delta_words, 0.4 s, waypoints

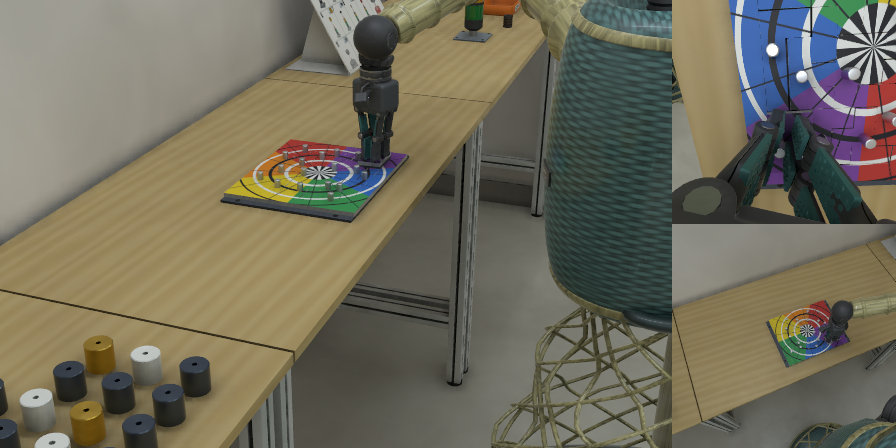R 73 701 1841, 1 100 -1, -75 1 66, 11. Base. Camera 747, 0 43 90, 100 1 0

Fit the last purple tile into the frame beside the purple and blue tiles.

R right 1 down 4 away 1 close 4 B500500500
